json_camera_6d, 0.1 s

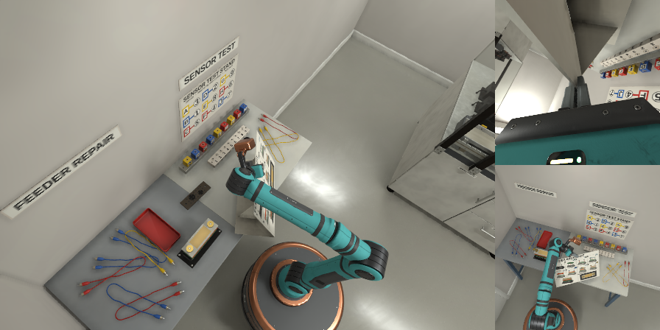R 37 7 1241, 29 -24 93, -93 15 33, 3. Camera 1339, 15 -51 -85
{"arm": {"position": [0.037, 0.007, 1.241], "rotation": [0.216, 0.960, 0.177, -0.933, 0.149, 0.328], "gripper": 0.003}}

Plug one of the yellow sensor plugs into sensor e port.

{"arm": {"position": [0.011, 0.031, 1.219], "rotation": [0.361, 0.904, 0.229, -0.920, 0.305, 0.247], "gripper": 0.000}}
